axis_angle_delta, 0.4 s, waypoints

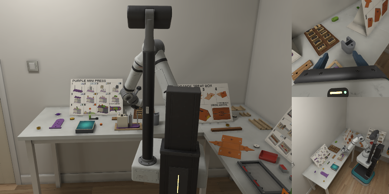R 469 261 140, 68 -36 -64, -47 -88 0, 80. Base. Camera -1060 16 711, 94 14 -30, 15 -99 1

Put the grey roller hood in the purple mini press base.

position: 2.5 -6.7 0.0; rotation: 0.01 0.05 1.00 25.7
base: 0.0 0.0 0.0
